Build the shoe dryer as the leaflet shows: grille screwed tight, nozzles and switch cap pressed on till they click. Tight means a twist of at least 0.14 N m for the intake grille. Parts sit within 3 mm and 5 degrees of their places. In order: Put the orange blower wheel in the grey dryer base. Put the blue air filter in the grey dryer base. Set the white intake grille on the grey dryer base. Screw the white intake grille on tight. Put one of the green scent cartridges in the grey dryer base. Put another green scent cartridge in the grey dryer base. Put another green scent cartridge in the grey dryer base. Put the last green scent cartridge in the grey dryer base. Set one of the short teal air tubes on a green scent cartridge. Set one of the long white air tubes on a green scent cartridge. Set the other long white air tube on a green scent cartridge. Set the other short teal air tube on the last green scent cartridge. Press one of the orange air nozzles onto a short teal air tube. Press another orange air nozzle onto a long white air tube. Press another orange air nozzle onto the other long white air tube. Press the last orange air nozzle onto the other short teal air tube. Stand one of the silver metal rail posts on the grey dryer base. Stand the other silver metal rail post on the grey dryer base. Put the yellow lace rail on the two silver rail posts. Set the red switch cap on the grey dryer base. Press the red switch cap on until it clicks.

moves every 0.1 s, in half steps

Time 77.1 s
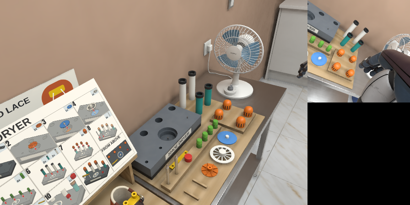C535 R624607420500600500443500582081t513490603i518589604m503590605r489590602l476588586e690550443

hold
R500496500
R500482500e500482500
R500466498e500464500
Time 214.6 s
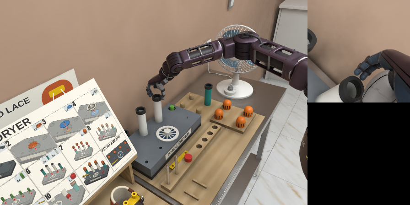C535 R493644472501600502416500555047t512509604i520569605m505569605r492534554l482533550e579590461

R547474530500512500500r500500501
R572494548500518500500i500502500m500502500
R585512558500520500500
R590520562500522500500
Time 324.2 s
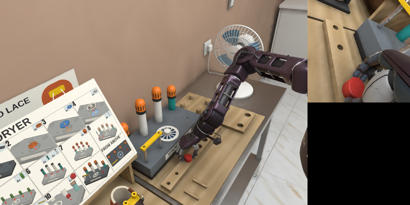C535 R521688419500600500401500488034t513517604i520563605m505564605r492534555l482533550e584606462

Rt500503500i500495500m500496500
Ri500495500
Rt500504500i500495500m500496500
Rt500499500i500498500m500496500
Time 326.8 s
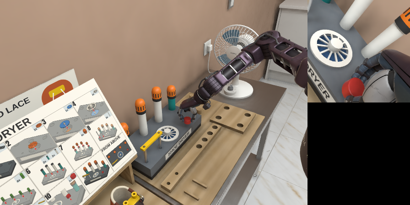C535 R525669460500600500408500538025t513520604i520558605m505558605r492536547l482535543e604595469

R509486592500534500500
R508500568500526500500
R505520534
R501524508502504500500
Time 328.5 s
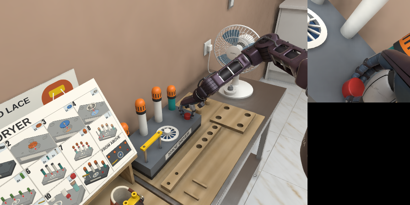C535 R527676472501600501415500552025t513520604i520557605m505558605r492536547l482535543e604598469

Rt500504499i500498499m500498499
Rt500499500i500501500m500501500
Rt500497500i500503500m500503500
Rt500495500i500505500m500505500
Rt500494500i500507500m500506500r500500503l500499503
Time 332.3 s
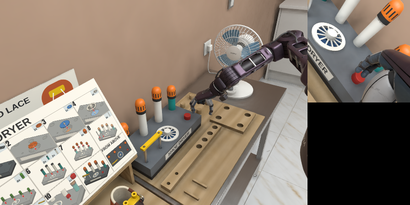C535 R542660458500600500406500535060t512503604i520575606m505575605r492534555l482533550e624596469

R555454435500470498500
R552454438498472500500
R543470447498476500500
R529494463500484498500
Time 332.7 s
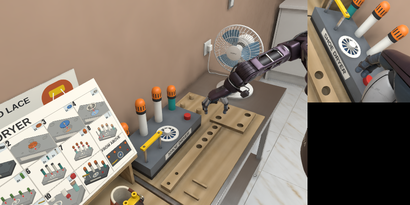C535 R553653446499600500401499517060t512503604i520575606m505575605r492534555l482533550e637596466

R514508482500492498500
R503508493
hold
hold
hold
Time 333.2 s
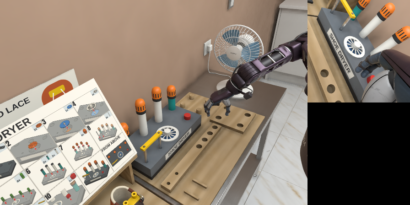C535 R554654445500600500401500515060t512503604i520575606m505575605r492534555l482533550e639597465

hold
hold
R496500499
hold
hold
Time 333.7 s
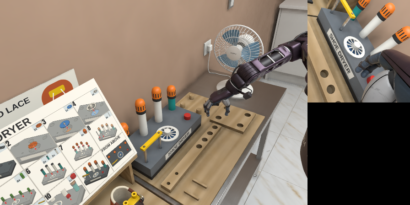C535 R554654445500600500401500515060t512503604i520575606m505575605r492534555l482533550e638597465

hold
R500500498
hold
hold
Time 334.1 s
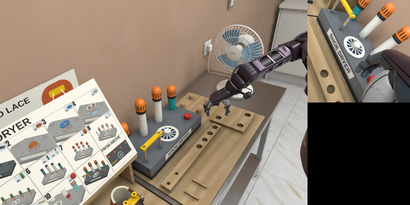C535 R554654445500600500401500515060t512503604i520575606m505575605r492534555l482533550e638597465

hold
hold
hold
hold
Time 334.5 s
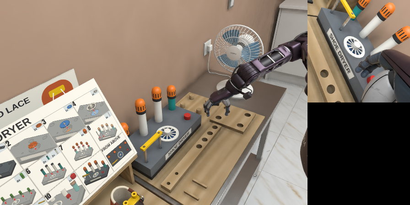C535 R554654445500600500401500515060t512503604i520575606m505575605r492534555l482533550e638597465

done
